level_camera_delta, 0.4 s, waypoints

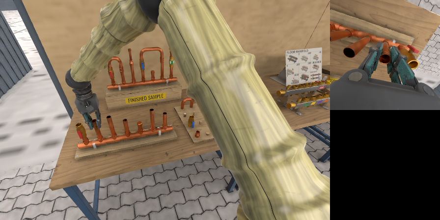R -336 487 545, 0 100 0, -96 0 -27, 23. Base. Head -14 37. Camera 649, 0 60 80, 100 0 0

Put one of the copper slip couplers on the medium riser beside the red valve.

R500512500500500500478 B500500500 E500500
